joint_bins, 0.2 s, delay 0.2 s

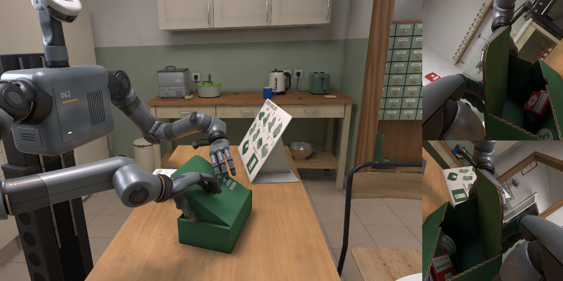R joints 24 62 -42 122 77 -23 -36, 542 -67 121, 41 37 -83, 20 85 48, 79, tips 17 1 124, 28 99 125, 6 94 125, -17 93 121. L joints 5 37 -12 120 76 -52 -53, 544 114 120, 43 -36 -83, -22 85 -48, 78, tips 17 -1 124, 28 -96 125, 6 -95 125, -17 -95 121. Torso joints 653. Base. Camera 834 -729 522, -35 89 -30, 93 36 -3

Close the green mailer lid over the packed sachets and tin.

131 125 122 132 97 106 137 205 128 114 127 128 134 127 128 132 128 128 130 128 130 135 116 135 102 123 131 211 128 128 128 128 128 128 128 128 128 128 128 128 128 128 128 128
